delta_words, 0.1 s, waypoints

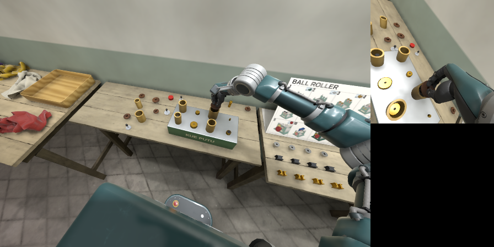R 147 428 416, -1 100 0, -29 -1 96, 4, tips 15 36 124, 24 54 125, 6 57 125, -10 43 56, -22 42 51. Base. Camera 618, 0 82 57, 100 0 0

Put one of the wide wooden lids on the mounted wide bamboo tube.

R down 18 tipaway 0 close 4t500507498i499496499m500496498r499500500l500500500
